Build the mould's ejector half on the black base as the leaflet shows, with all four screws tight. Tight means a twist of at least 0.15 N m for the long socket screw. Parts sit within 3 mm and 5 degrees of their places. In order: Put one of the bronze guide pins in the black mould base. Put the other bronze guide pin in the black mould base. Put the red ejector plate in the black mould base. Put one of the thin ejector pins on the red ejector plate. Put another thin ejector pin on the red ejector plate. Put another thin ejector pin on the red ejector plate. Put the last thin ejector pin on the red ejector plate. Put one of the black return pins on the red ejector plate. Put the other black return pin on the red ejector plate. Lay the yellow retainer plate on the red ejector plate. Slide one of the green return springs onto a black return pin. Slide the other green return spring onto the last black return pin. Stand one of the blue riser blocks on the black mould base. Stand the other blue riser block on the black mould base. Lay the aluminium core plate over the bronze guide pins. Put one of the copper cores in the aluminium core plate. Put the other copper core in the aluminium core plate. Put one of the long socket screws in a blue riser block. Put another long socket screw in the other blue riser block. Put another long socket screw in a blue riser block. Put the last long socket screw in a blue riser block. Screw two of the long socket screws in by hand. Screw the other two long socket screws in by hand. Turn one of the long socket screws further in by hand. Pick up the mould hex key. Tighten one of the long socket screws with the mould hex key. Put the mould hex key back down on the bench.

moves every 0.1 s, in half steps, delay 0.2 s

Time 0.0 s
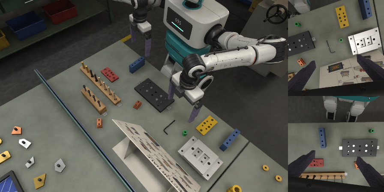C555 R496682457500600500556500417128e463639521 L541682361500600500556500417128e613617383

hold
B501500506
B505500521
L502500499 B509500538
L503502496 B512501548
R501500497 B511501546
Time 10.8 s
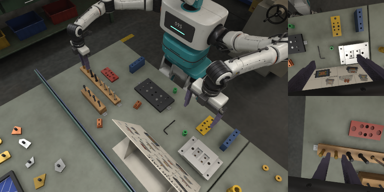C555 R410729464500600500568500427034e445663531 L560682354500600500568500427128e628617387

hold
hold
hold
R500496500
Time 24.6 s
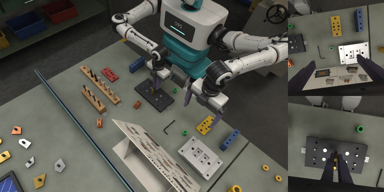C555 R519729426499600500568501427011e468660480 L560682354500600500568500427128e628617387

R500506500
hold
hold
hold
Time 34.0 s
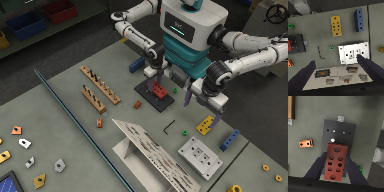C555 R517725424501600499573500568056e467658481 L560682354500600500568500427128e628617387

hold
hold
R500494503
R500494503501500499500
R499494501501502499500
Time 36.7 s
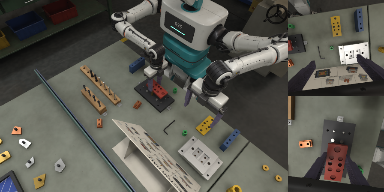C555 R517725424501600499574500568056e467658481 L561682354500600500568500427128e628617387

hold
hold
hold
hold
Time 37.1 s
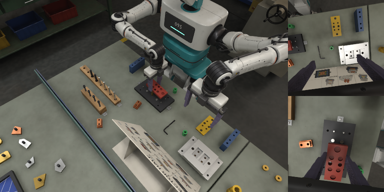C555 R517725424500600500574500568056e467658481 L560682354500600500568500427128e628617387

R496490507498500496500
R488486513495500493500
R484488515491498492500
R484492515490498491500
R492494509
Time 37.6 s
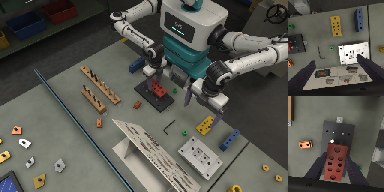C555 R515723426503600497573499568056e463658485 L560682354500600500568500427128e628617387

R497496503
hold
R500496500
hold
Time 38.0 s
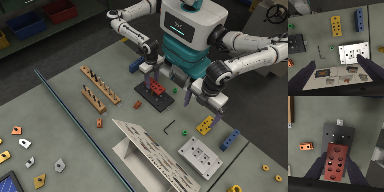C555 R513723427506600494573499568056e460659488 L560682354500600500568500427128e628617387

R500496500497500500500
R500500500494502500500
R500504500
R500506500
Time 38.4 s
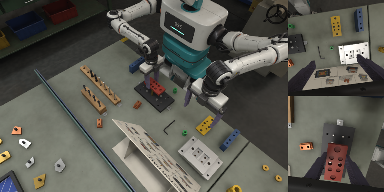C555 R513723427506600493573500568056e460659489 L560682354500600500568500427128e628617387

R501506499
R501506499
R500506500
R500506500
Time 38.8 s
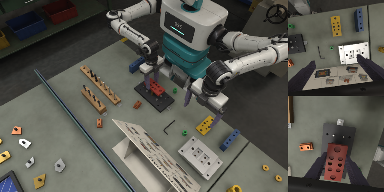C555 R513725427506599492574501568056e460661489 L560682354500600500568500427128e628617387

R500506500
R500506500
R500508500
R500508500
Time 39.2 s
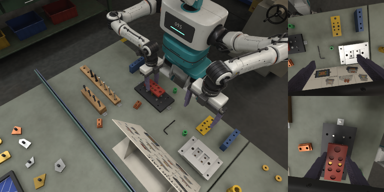C555 R513728427506599492573501568056e460662489 L560682354500600500568500427128e628617387

R500506500
R500504500
R500506500
R500506500
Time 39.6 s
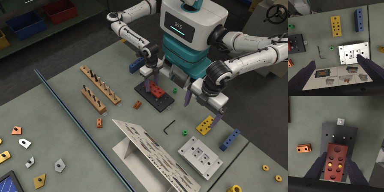C555 R513730427506599492573501568056e460663489 L560682354500600500568500427128e628617387

R500506500
R500506500
R501506501
R501506501
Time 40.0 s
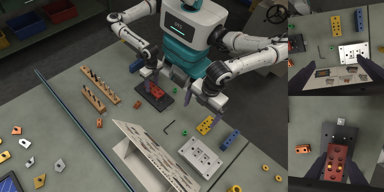C555 R513732427506599492573501568056e460665489 L560682354500600500568500427128e628617387

R500508500
R500508500
R500506500
R500504500
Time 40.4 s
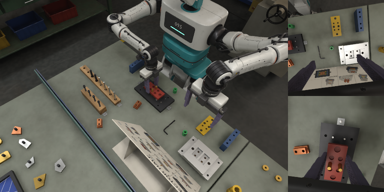C555 R513735427506600492573501568056e460666489 L560682354500600500568500427128e628617387

R500506500
R500506500
R500506500
R500506500
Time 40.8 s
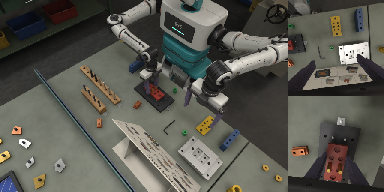C555 R513737427506599492573501568056e460667489 L560682354500600500568500427128e628617387

hold
hold
hold
R500500500500500500512
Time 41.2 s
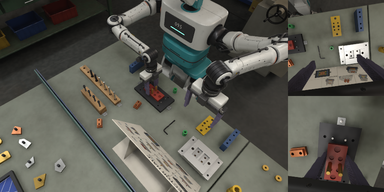C555 R513739427506599492573501568056e460668489 L560682354500600500568500427128e628617387

hold
hold
hold
hold
hold
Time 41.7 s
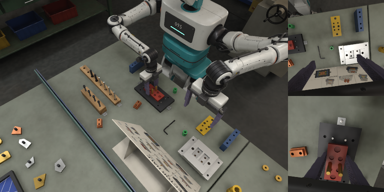C555 R513739427506600492573501568061e460668489 L560682354500600500568500427128e628617387

R500488500
R501462501e499472499
R501436501
R500420500
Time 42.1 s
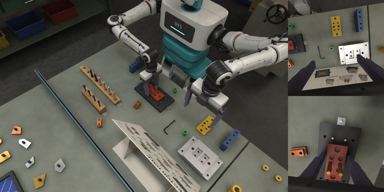C555 R513737427506599492573501568068e460665489 L560682354500600500568500427128e628617387

R494416500500500500462
R489418501
R462436501501500501500
R418464502503500503500
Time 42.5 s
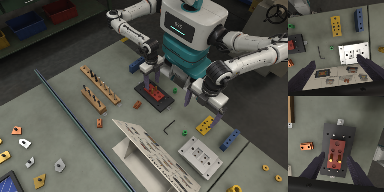C555 R513719427506599491573501568068e460656490 L561682354500600500568500427128e628617387

R387488504506500503500
R374502503506500503500
R374506503504500504500e478496539
R374506503503500505500
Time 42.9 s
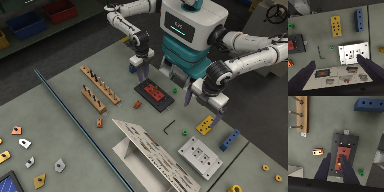C555 R494712428505600494573500568030e454655498 L560682354500600500568500427128e628617387

R373504502503500505500
R371508503503500505500
R377506503503500505500
R390506503
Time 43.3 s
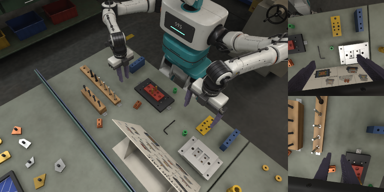C555 R466714429502600497573500568030e451655504 L561682354500600500568500427128e628617387

R418510502502500504500
R451520501
R477518498
R491510498500500503500
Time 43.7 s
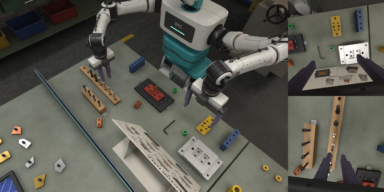C555 R445716430501600499573500568030e451656505 L560682354500600500568500427128e628617387

hold
hold
hold
R499518499
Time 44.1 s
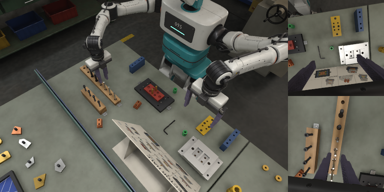C555 R443718430500600500573500568030e451657504 L561682354500600500568500427128e628617387

R498538496e500512500
R500546497
R499540499500500500470
R500524500
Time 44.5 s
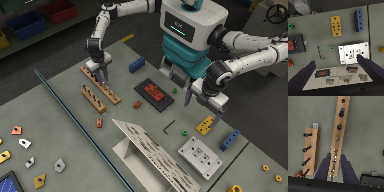C555 R443723429500600500573500568030e451659504 L560682354500600500568500427128e628616387

R500506500
hold
R500500500
hold
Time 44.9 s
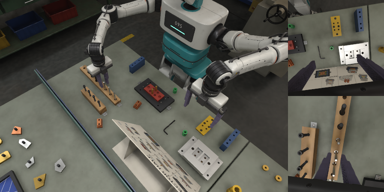C555 R443727429500600500573501568010e451661504 L561682354500600500568500427128e628617387

R500496500
R500480500
R501460499
R506448500
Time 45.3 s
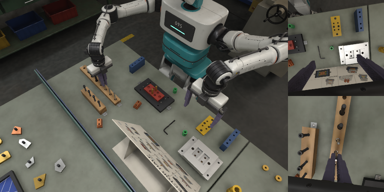C555 R443726429500600500573500568007e451660504 L560682354500600500568500427128e628617387

R517446499
R548454497
R582464495e505476494
R609472495
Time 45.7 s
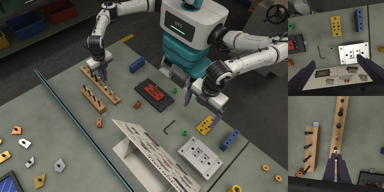C555 R448715429500600499573501568007e452656504 L560682354500600500568500427128e628616387

R623476494
R629480494
R630482495
R630480493e530482454
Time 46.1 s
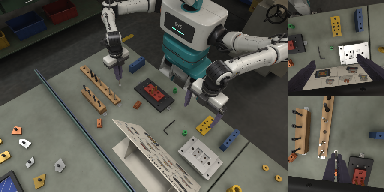C555 R473709427499600499573501568007e454652499 L561682354500600500568500427128e628617387

R629480494e534480453 L500500500
R620488495e537484453
R606500495
R571528496
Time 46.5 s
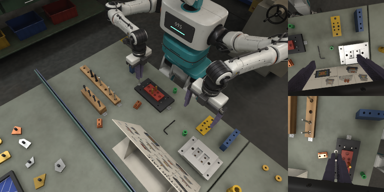C555 R501706426499600499573501568007e461648489 L561682354500600500568500427128e628617387

R534554498
R510558498
R501546501
R500524500
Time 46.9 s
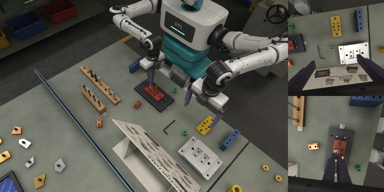C555 R511715425499600500573501568007e465653484 L560682354500600500568500427128e628617387

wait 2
R500500500
hold
R499504501
R499510501
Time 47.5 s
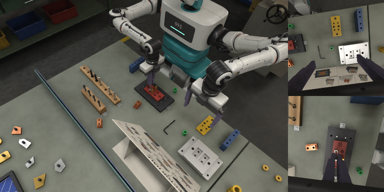C555 R511718425499600499573501568007e464654484 L560682354500600500568500427128e628617387

R499510501
R500508500
R500508500
R500508500
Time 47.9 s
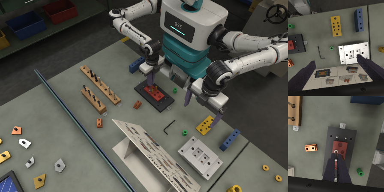C555 R511720425499600500573501568007e464655484 L560682354500600500568500427128e628617387

R500508500
R500508500
hold
hold
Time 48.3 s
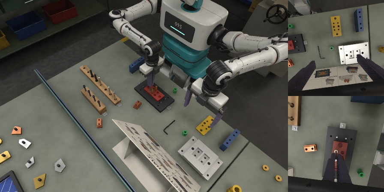C555 R511721425499600499573501568007e464656484 L560682354500600500568500427128e628617387

R500502500501500499512
hold
hold
hold
hold
